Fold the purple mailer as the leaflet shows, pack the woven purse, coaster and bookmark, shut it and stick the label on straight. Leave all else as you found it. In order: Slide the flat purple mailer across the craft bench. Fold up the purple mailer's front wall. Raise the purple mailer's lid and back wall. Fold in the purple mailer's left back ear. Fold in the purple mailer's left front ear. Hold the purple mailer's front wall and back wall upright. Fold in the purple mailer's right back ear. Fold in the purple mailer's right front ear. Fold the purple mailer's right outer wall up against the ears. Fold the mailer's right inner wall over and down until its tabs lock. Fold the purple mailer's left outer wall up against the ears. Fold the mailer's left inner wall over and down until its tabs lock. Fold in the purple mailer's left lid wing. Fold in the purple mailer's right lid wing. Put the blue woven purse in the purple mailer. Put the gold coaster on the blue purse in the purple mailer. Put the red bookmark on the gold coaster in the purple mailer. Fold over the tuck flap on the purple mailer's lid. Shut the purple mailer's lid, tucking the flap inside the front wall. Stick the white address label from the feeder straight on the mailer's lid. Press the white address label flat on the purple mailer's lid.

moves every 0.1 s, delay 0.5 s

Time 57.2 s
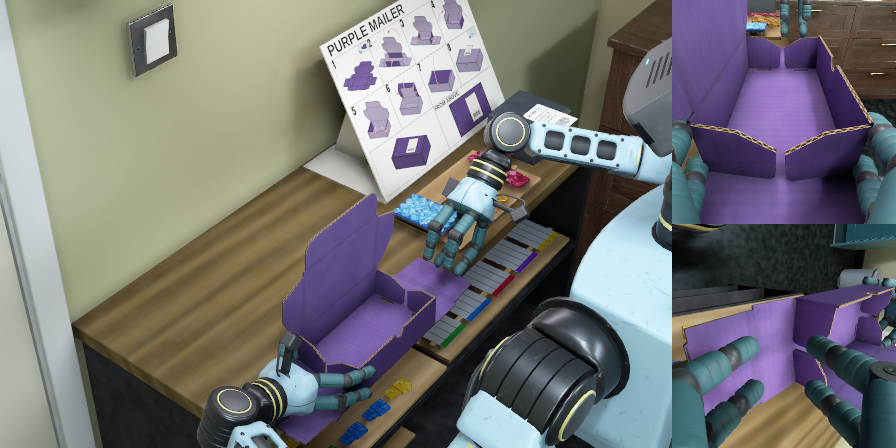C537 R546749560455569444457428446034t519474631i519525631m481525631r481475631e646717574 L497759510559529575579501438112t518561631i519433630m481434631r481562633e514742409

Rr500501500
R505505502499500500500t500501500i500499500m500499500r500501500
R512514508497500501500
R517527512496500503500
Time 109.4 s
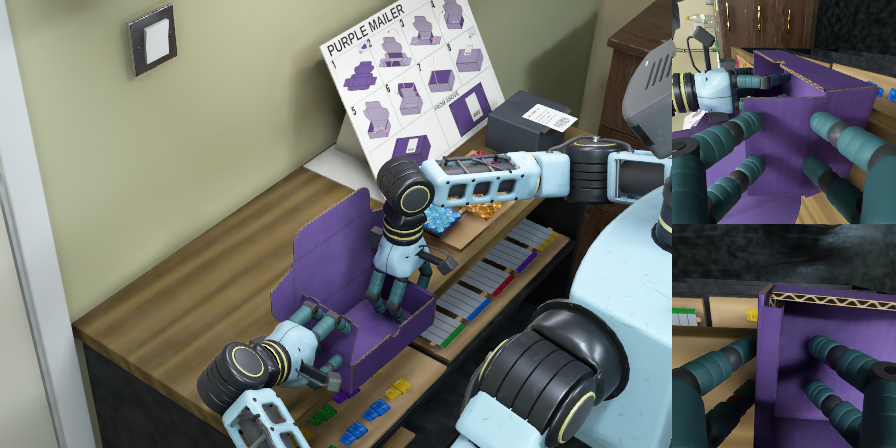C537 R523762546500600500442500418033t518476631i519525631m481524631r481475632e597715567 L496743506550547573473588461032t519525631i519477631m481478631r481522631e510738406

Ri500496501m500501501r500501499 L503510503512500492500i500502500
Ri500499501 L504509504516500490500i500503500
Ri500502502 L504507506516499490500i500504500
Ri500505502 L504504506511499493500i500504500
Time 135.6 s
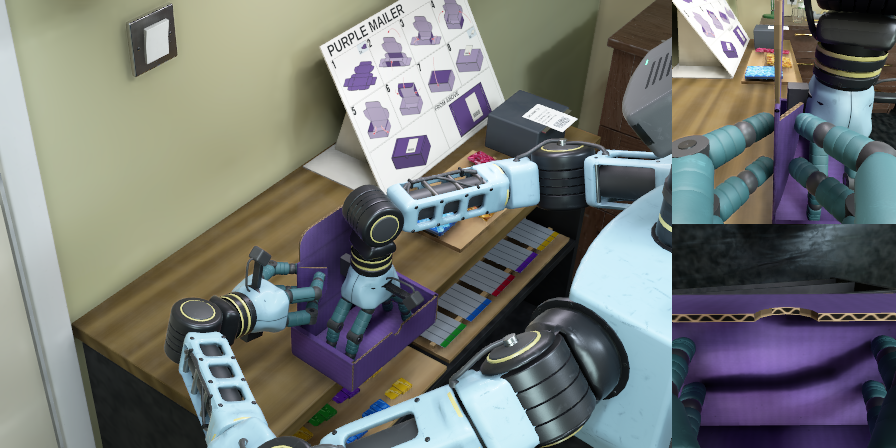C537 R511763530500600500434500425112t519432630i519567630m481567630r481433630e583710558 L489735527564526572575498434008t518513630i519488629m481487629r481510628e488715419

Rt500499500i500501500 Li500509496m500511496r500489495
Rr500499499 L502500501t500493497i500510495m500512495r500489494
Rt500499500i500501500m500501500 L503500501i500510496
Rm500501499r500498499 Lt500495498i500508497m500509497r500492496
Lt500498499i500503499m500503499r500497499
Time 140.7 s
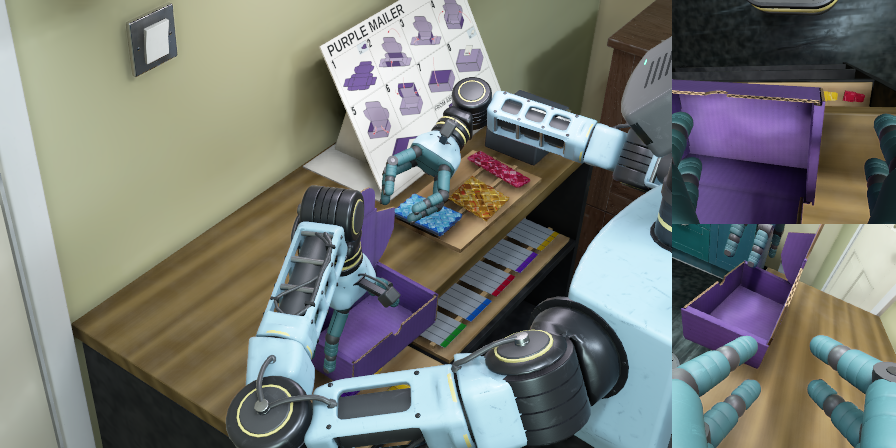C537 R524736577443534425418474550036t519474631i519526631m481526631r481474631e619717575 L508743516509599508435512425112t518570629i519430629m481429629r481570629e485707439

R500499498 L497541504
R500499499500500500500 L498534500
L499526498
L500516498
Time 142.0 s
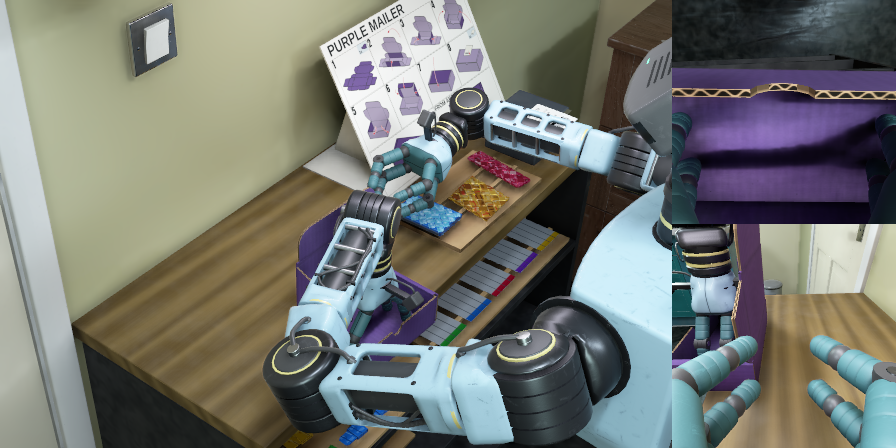C537 R520736579436526427425499566036t519474631i519526631m481526631r481474631e617717575 L511763530500600501434500425112t518571629i519429628m481429628r481571628e492713455

Li500502501m500502501
R499499499 Lt500499500r500498501
R500499499
hold
Lm500502501
R497499496
R492499490
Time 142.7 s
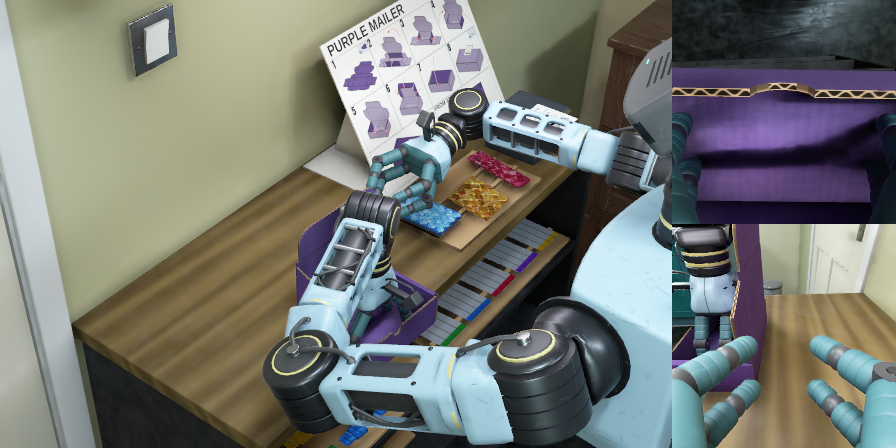C537 R519736579436526427425499566036t519474631i519526631m481526631r481474631e617717574 L511763530500600501434500425112t519571628i519429629m481429628r481571628e492713455

R487499484499500499500
R483500479
R488500480
R498500483 Li500502501r500497502
R509500484 Lt500499501m500503502
R516499483
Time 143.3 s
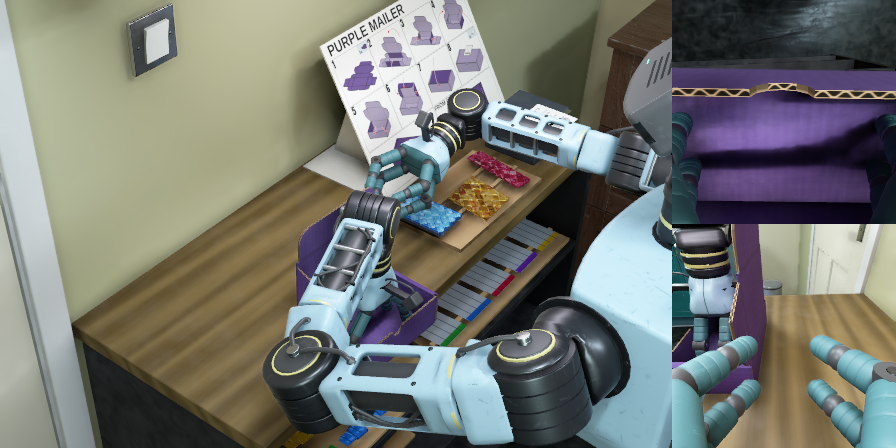C537 R518736577436526427425499566036t519474631i519526631m481526631r481474631e616718574 L511763530500600501434500425112t519571628i519429629m481429628r481571628e492713455

R516499480 Lr500497501
R512499477e520503502 Li500503501m500503501
R506499475r500499500
R499500474t500499501
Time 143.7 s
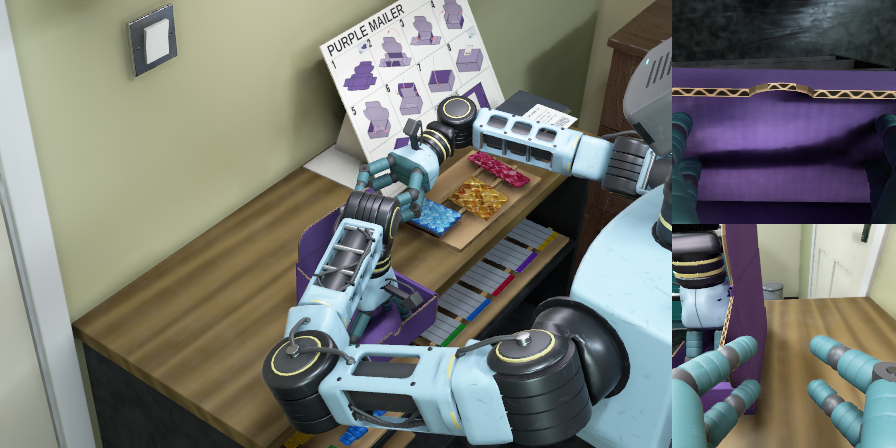C537 R515736571437526427425501566036t519474631i519526631m481526631r481474631e617719573 L511763530500600501434500425112t519571628i519429629m481429628r481571628e492713455

R493499475t500504501i500495500m500496500r500505500 Lt500498501
R488500476t500503501r500505500 Lr500496502
R486500478t500503501m500496500r500505500
R486500481t500502500i500495500m500496500r500504500
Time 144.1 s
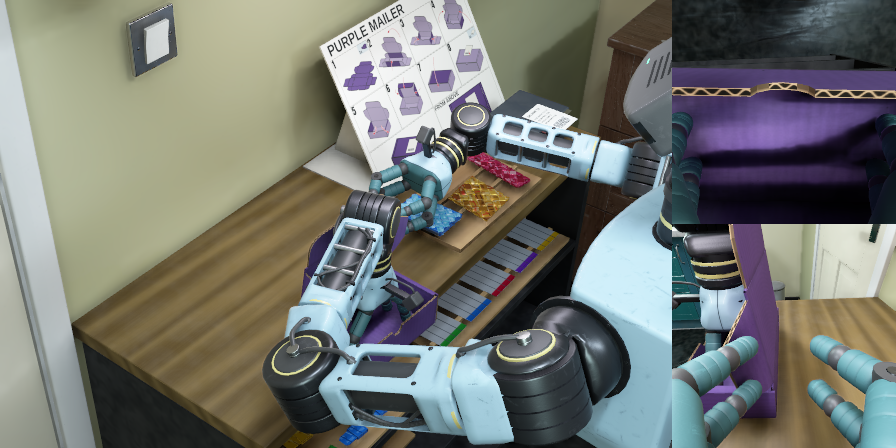C537 R519736565436526427425500566035t519475631i519526631m481526631r481475631e625721574 L511763530500600501434500425112t519571629i519430629m481429629r481571628e492713455

R488500486t500505500i500488500m500489500r500511500 Li500502501
R490500489500500500500t500499500m500489500
R490500491t500499500i500501500r500505500
R489500493t500501499i500499499m500499499 Lt501497501i500502501r500496502
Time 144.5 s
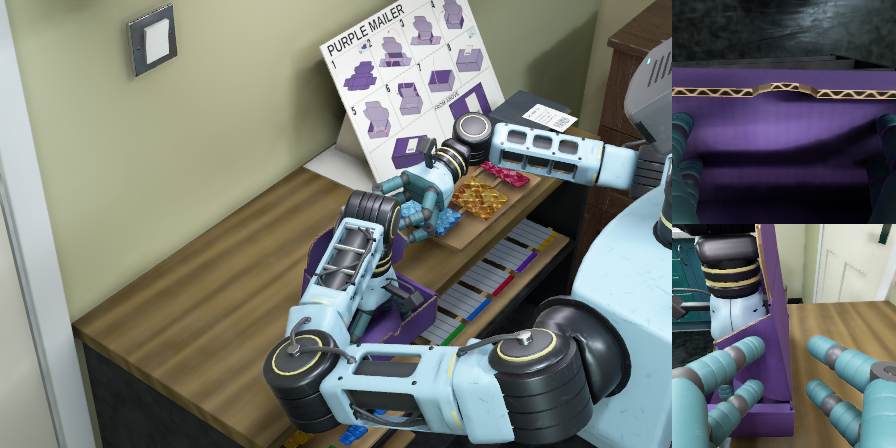C537 R518735557437526427425501566026t518481631i519522631m481523631r481478631e625722573 L511763530500600501434500425112t518571628i519430629m481430629r481571628e492713455

R490500495t500509498i500491496m500494497r500507497
R493500497t500514495i500481492m500486493r500516492
R496500498t500515495i500478490m500480491r500521489 Lt500498501
Rt500510496i500484492m500484492
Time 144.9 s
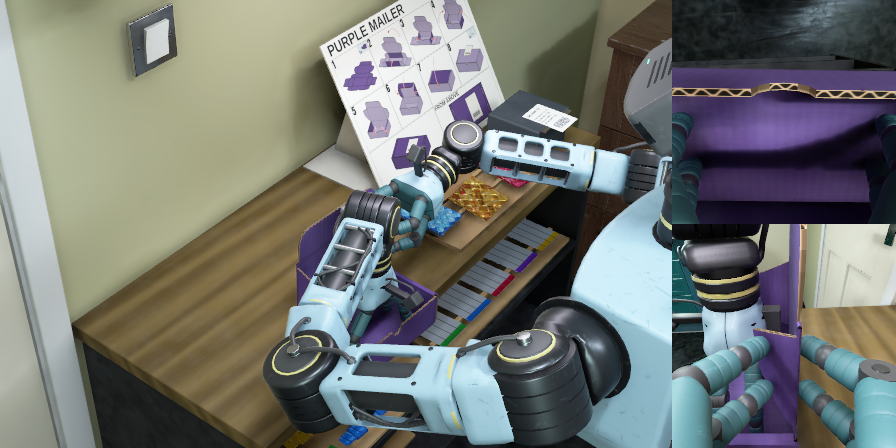C537 R514735553437526427425500566016t518482631i519514631m481515631r481487631e622723572 L511763530500600501434500425112t518571629i519430628m481429629r481571628e492713455

Rt500509497i500485493m500485493r500518491
R500499499
hold
Rt500509496 Lr500496501
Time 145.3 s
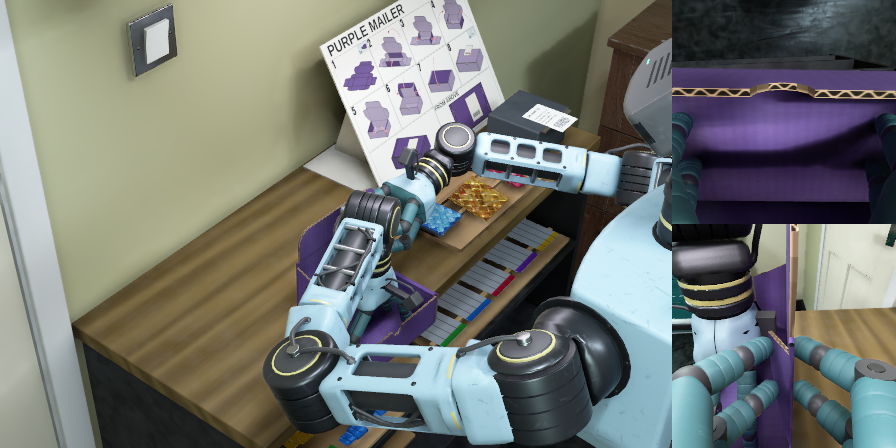C537 R511736551437526427424501565003t518489629i519508628m481510629r481492629e619723572 L511763530500600501434500425112t519570629i519429628m481429628r481571629e492713455

R500499498
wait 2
Lr500496502
R501500499t500504498i500492497m500492497r500509496
R503500501t501500500i500501500m500499500r500499500
R505499505t500498500i500502500m500502500r500498500
R509499509t500496500i500504500m500504500r500496500
R515500512t500488500i500512500m500511500r500486500 Li500503502
R522500514t500485501i500516501m500515501r500483501 Lm500504502
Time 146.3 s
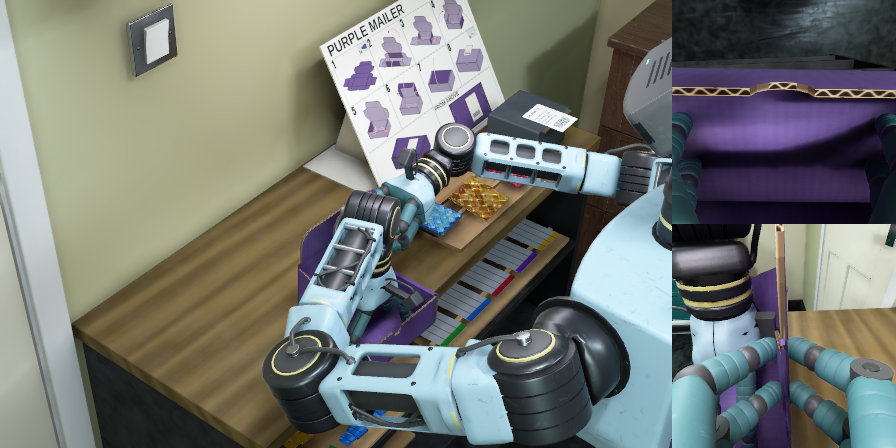C537 R511736551437526427425501566002t518490629i519508629m481510629r481493629e620723572 L511763530500600501434500425112t519571629i519429628m481429628r481571628e492713455

R530500516t500485501i500515501r500487501
R538500518t500494501i500508501m500507501e532494506
R545499522503500497500t500490501i500512501m500512501r500488501e537487508 Li500504501
R550497529509500492500t500491501i500512501m500512501r500487501e539477511
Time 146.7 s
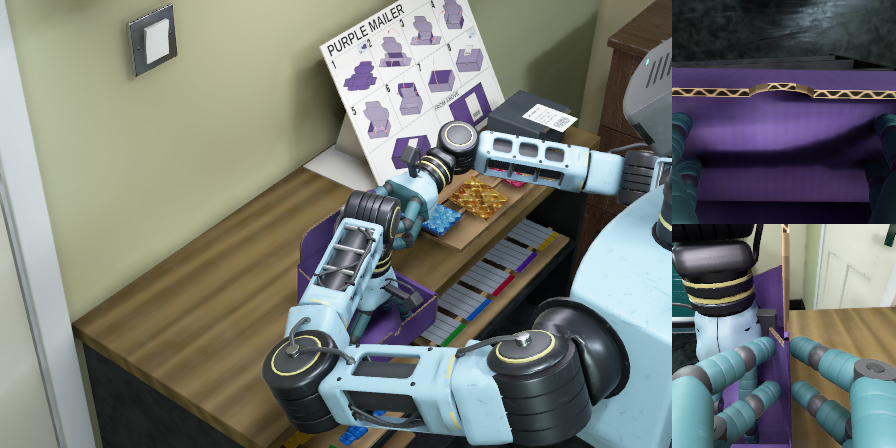C537 R514735554437526427425501566014t518484629i519514630m481515630r481488630e622723572 L511763530500600501434500425112t519570629i519429628m481429628r481570629e492713455

R551495534516499487500 Lt500498500
R546494534521499482500i500506500m500506500r500493500 Lr500496502
R535494527520499483500
R520496516 Lt499500500i500502501r500497502
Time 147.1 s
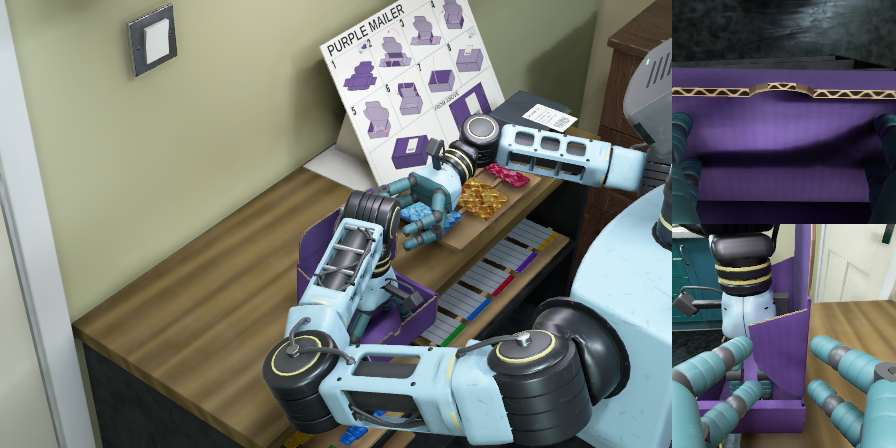C537 R526735560437527428425501566041t518470631i519528631m481527631r481474631e633721574 L511763530500600501434500425112t519570629i519429629m481429629r481570629e492713455

R508498507506500494500 Lt500497502i500507503m500509503r500492503
Lt500492503i500514505m500516505r500485505
R499500500501500499500 Lt500488504i500520506m500522506r500479506
Lt500490504i500517506m500518506r500482506
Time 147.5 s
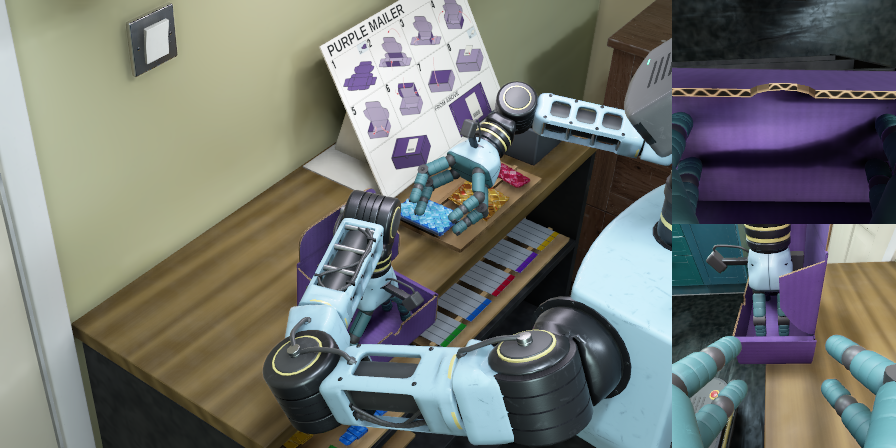C537 R542734571443551435425500566059t518462631i519538631m481537631r481463631e643711578 L511763530500600501434500425112t519570628i519430628m481429629r481571628e492713455

R499500500t500494500i500506500m500506500r500494500 L499506499t500495502i500510503m500509503r500490503
R498501504504500497500t500482500i500518500m500518500r500482500 L497507503499499500500t500500501i500504502m500503502r500496502
R497502510509499493500t500474500i500528499m500529499r500472499 L495507509t500501500i500501500m500500501r500499500
R494504519517499487500i500524499m500524499r500476499 L492506516499498500500t500502500i500499500m500498500r500501500
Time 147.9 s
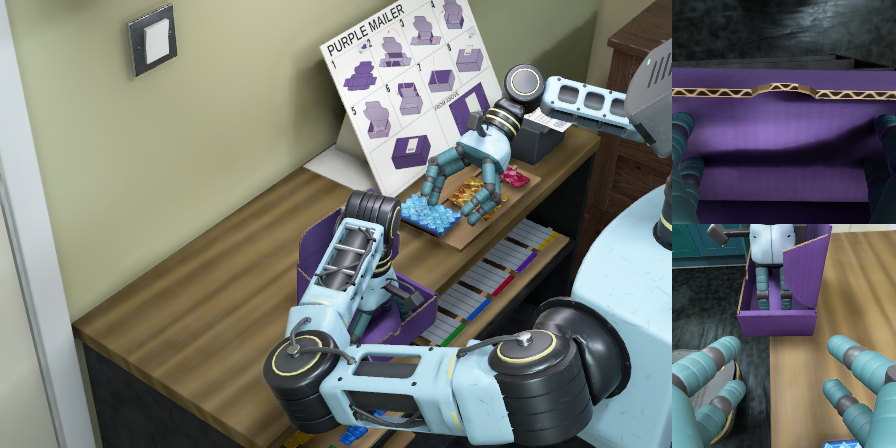C537 R544734573446557438425500566060t518462631i519538631m481538631r481462631e644709578 L511763530500600501434500425112t518567629i519433630m481434630r481567630e492713455

R492505527522498482500t500486499 L490506522499497500500t500502499i500498499m500497498r500501499
R491506532525498479500 L489506526499496500500t500502499i500497499r500502499
R491505533527499478500 L490505526499496500500t500494502i500506502m500506501r500493502
R491505533528499478500 L492505522i500506502m500506502
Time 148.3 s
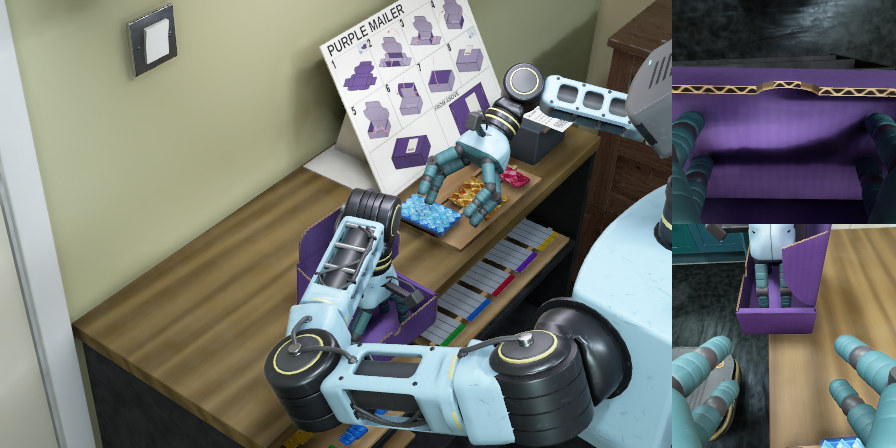C537 R544734574448561440424500565089t518447632i519552632m481552632r481448632e642708579 L511763531500600501434501424112t518565631i519436631m481437632r481565631e492712456

R491505532528499478500 L494502516500498501500t500492502i500508502m500510502r500489503
R491506531528498478500 L497490509t500489503i500514503m500516503r500483504
R491506530526498480500e459480496 L500476503t500485503i500522504m500524503r500476504
R494504522521499484500 L502463499t500486503i500522503m500523502r500477503
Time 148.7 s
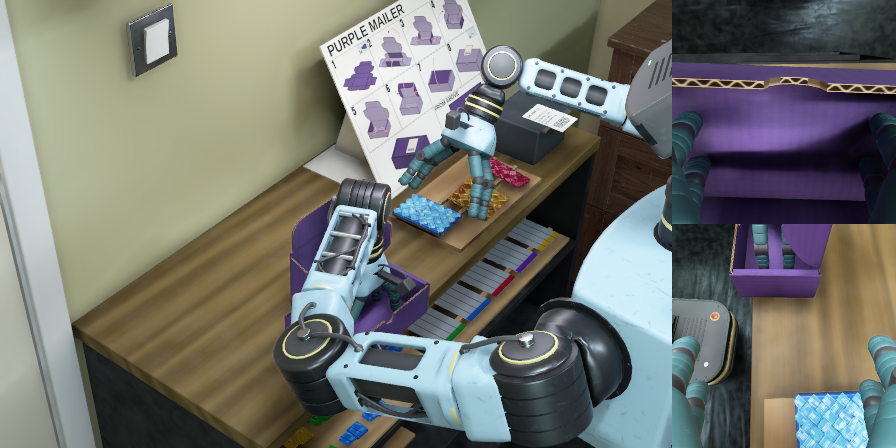C537 R542737585466584458423500563112t518433631i519567630m481567631r481433630e631704581 L508763539500600500437501422112t519567630i519435631m481435630r481566630e496711463

R497501514515499490500 L504456495t500493501i500512501m500512501r500488501e494480502
R500499506509500495500 L509458489501500499500t500505497i500491496m500493497r500509496
L513463483502500498500t500499497i500496496m500500497r500503496
L512472476504500496500t500497498i500499497r500501497
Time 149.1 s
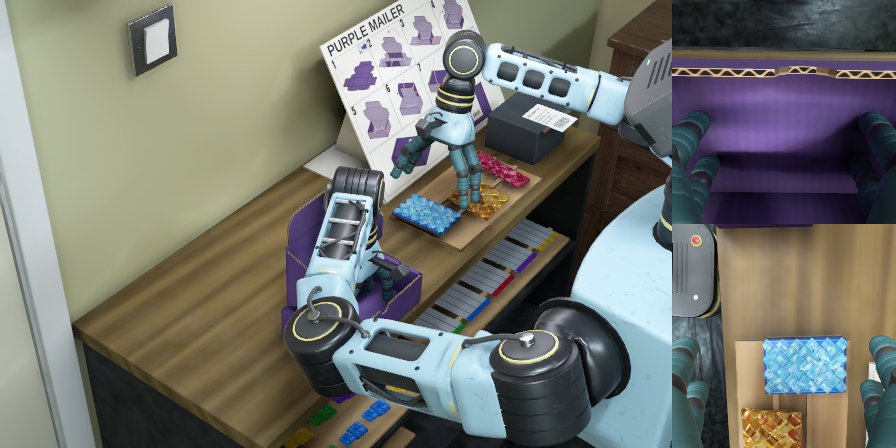C537 R539740597490599487421501562112t518432631i519567630m481567631r481433630e617698581 L507760544500600500438500421092t519556633i519447634m481449633r481552634e497709467

L507480470506500495500t500492499i500507499m500506499r500493499
R500500498 L494488461510500492500t500490499i500508499r500497499
L481492454514500489500t500491500i500504500m500502500r500496500
L471495449516500487500t500496500i500504500r500496500
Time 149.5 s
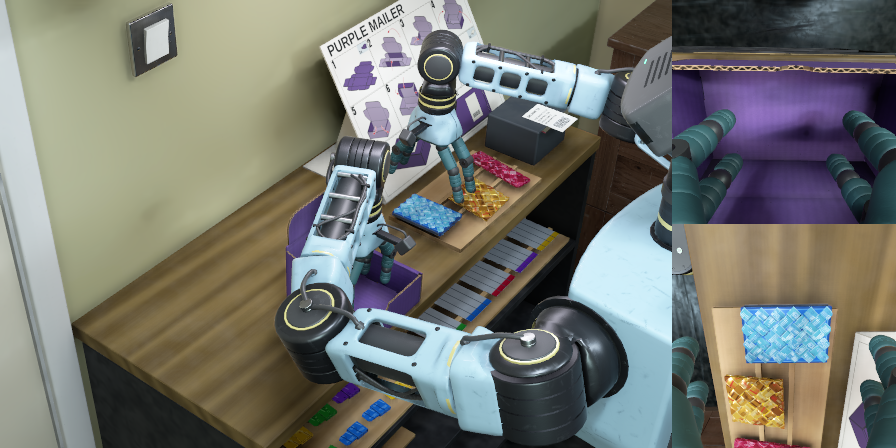C537 R539740601500600500421500562112t518432631i519567630m481567631r481433630e612695580 L509746541500600501438501421083t519552632i519453633m481456632r481546633e494704466

L467497449516500486500t500498500i500505500m500505500r500495500
L468498455513499486500t500493499i500513498m500513498r500487498
L471499462509496485500t500497500i500504500m500504500r500496500
R501500500 L475500470502490480500t500501500i500498500m500496500r500502500
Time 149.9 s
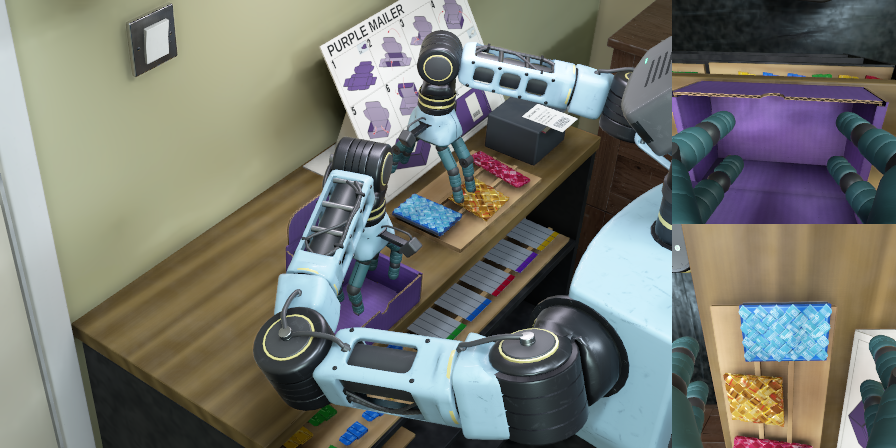C537 R538740601500600500421500562112t518432631i519567630m481567631r481433630e612695580 L509740530508599512439515422065t519541631i519460631m481461631r481541631e488706450

L477502475496483475500t500503500
L480502480491479472500
L482502483488476470500
L486502487487475470500m500499500
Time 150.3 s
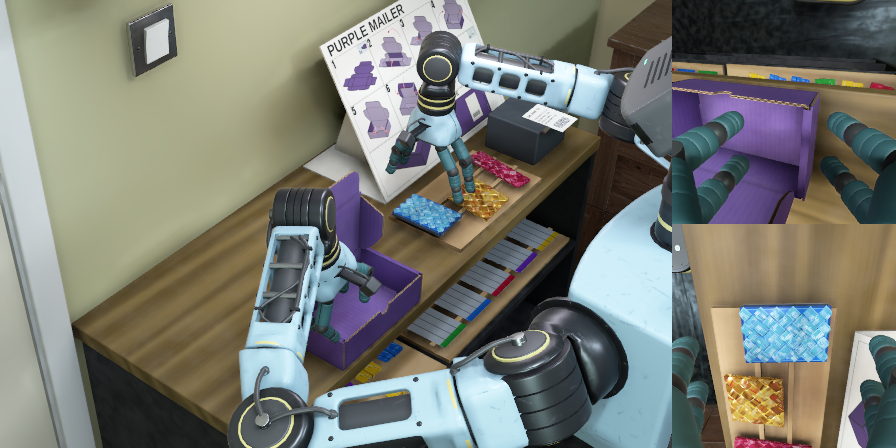C537 R538740600500600500421500562112t518432631i519567630m481567631r481433630e612695580 L498739515524593529445537426051t519535631i519468631m481469631r481532630e485709425

L489503490487474470500i500499500e502503497
L493505497490472471500e502504496
L496507504493470473500
L499511511495469474500
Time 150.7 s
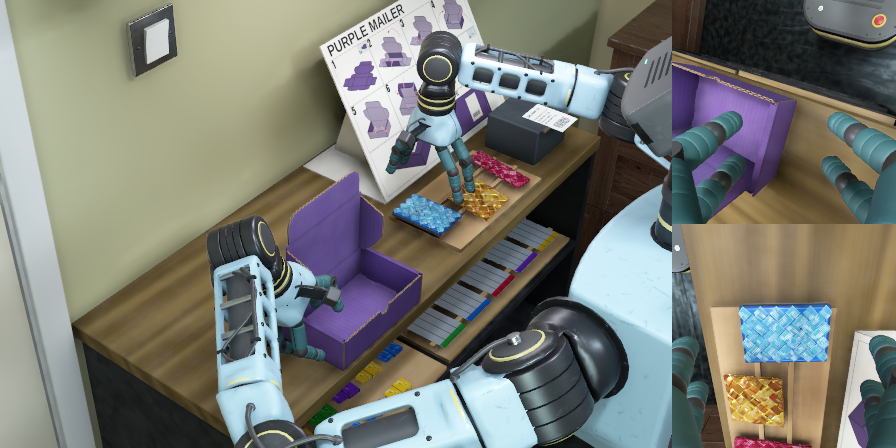C537 R538741601500600500421500562112t518432631i519567630m481567631r481433630e612695580 L491740507546584530476544413059t519538631i519463631m481462631r481537631e486710418

L501513516496468475500
L501514517496467475500
L502514517496467476500
L502512515496470478500
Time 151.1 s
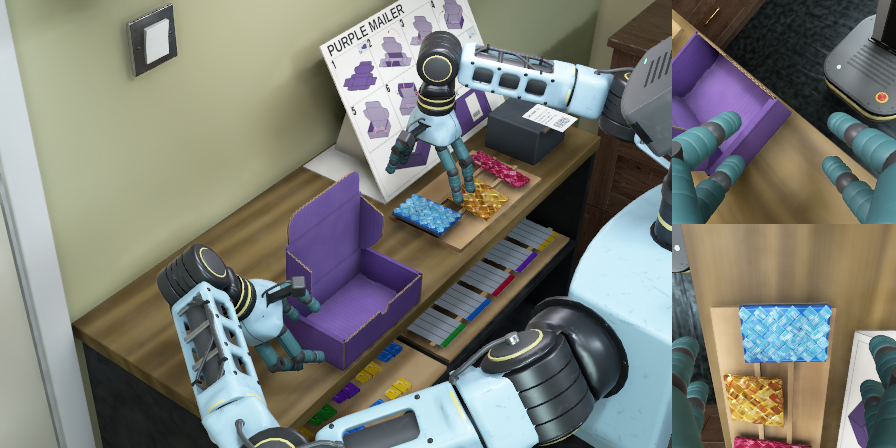C537 R538741601500600500421500562112t518432631i519567630m481567631r481433630e612695580 L488741506562569537520533407059t519538631i519462631m481462631r481538631e487711416

L502510512497474481500
L502507508498483487500
hold
L501501501500497498500
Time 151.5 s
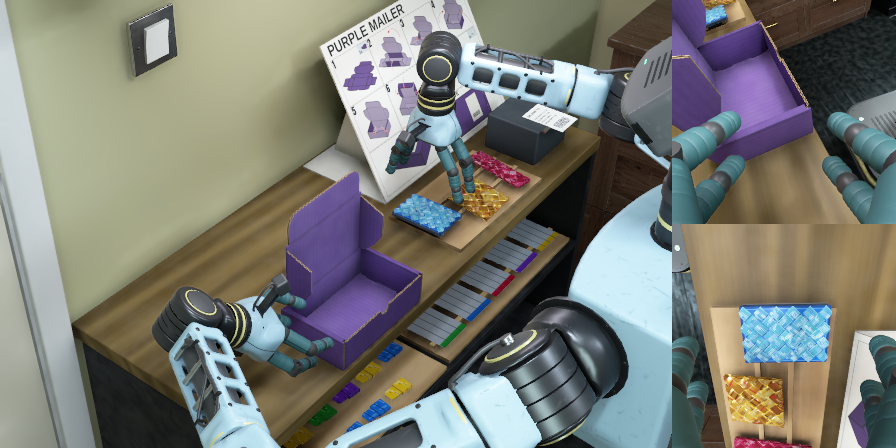C537 R538741601500600500421500562112t518432631i519567630m481567631r481433630e612695580 L488745512562553558560515422059t519538631i519462631m481462631r481538631e490715412

hold
hold
L501499499
hold
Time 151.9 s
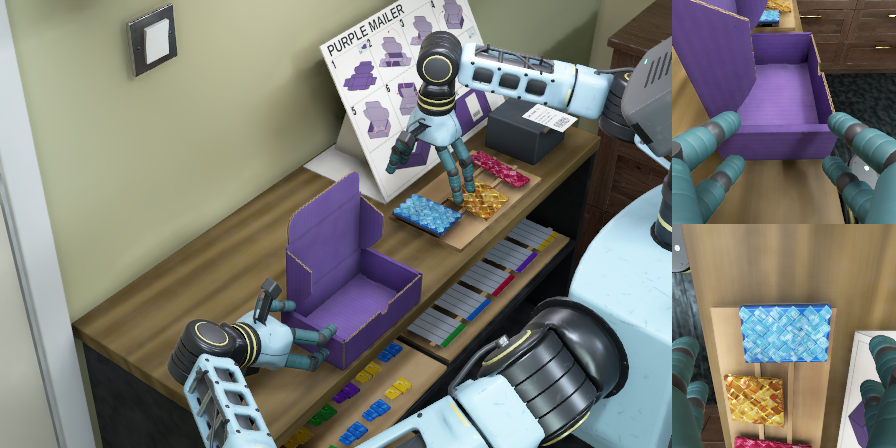C537 R538740601500600500421500562112t518432631i519567630m481567631r481433630e612695580 L488748516556544570578500438059t519538631i519462631m481462631r481538631e492718409

hold
R502500500 L501499499
hold
L501499499
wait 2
R501512500 L506506503
R500526500 L510512506
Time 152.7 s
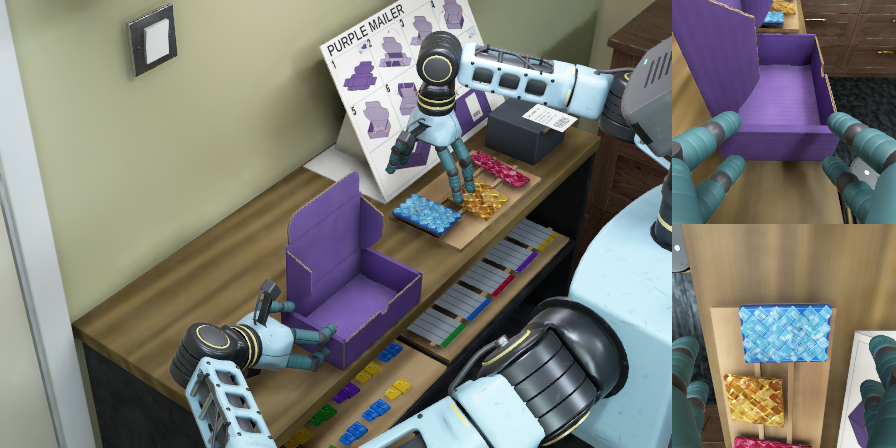C537 R538741601500600500421500562112t518432631i519567630m481567631r481433630e612695580 L488748516555544571579500438059t519538631i519462631m481462631r481538631e492718408

R500537500 L510516506
R500539500 L507516504
R501536499 L504513501
R501529499 L503510500
R501518500500500500500 L502508500
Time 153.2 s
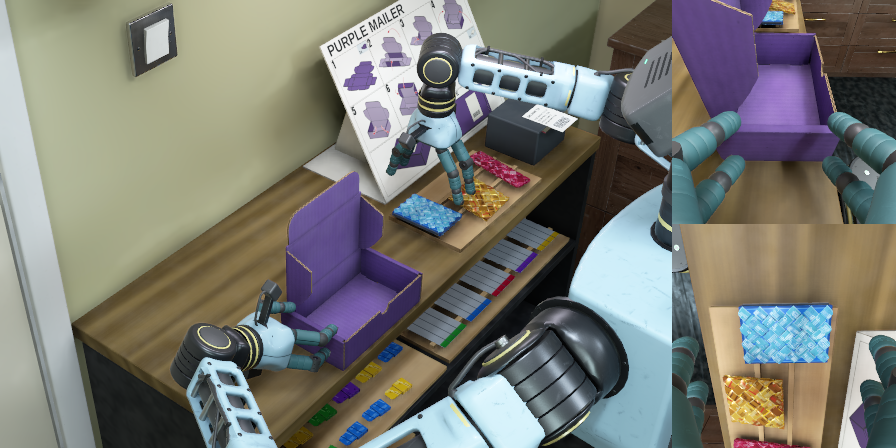C537 R538744601500600500421500562112t518432631i519567630m481567631r481433630e612696580 L489750517555544571579500438059t519538631i519462631m481462631r481538631e492719409

R501509500
hold
R500501500t500506500i500495500m500495500r500505500 Lt499501501
hold
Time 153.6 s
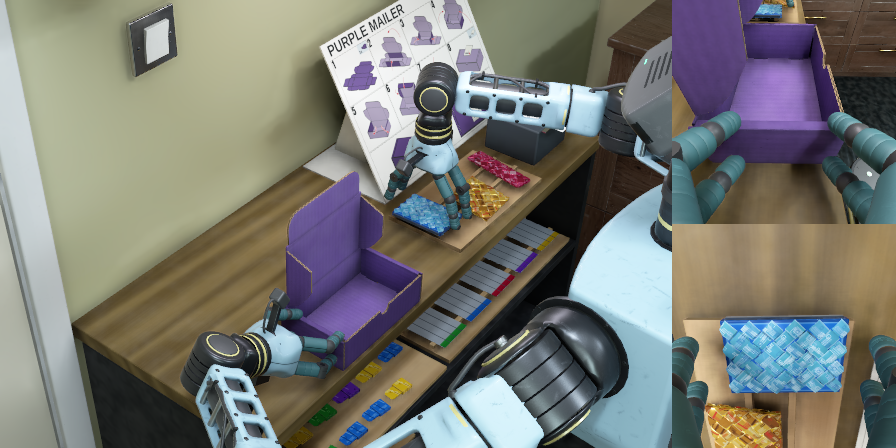C537 R538757601500600500421500562112t518432631i519567630m481567631r481433630e612701579 L491753518555543571579501438060t519538631i519462631m481462631r481538631e493720410

Rt500505500i500494501m500494501r500506501
Rt500504500i500494500m500494500r500506500 L501507499498500500500
Rt500505500i500494500m500495500r500506500
Ri500495500m500495500r500505500 Lt498501500
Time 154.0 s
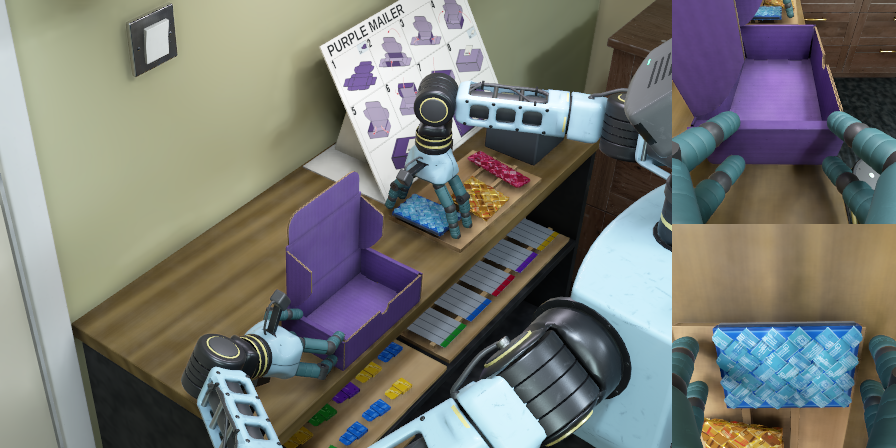C537 R539759601500600500421500562112t518434631i519566631m481566631r481434631e612702578 L491754518555543571579502438060t519538631i519462631m481462631r481538631e493721410

Rt500504500i500495500m500495500r500505500 Li500501501
Rt500501500i500499500m500498500r500501500
Rt500504501i500493502m500494502r500507502
Rt500508501i500487502m500488502r500513502 Lt498501500
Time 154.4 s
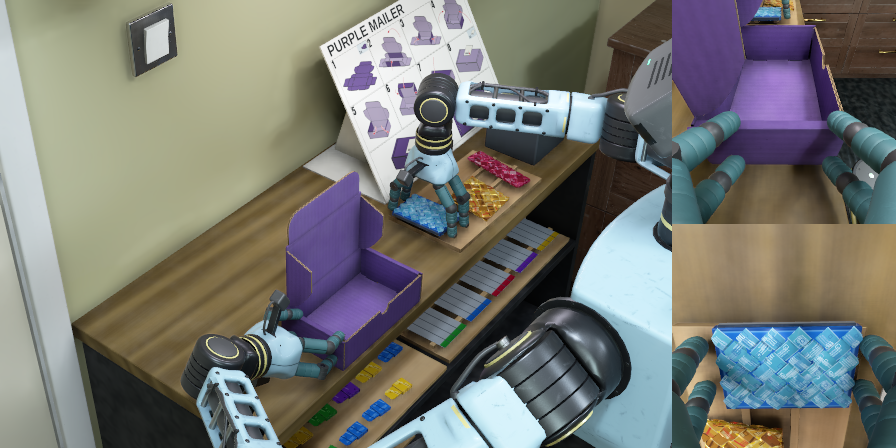C537 R539759601500600500421500562102t518441631i519559631m481559631r481441631e612702579 L491754518556542571578501438060t519538631i519462631m481462631r481538631e493721410

Rt500511502i500482503m500482503r500518503
Ri500483502m500483502
Ri500483502r500517502
hold
Lt498501500
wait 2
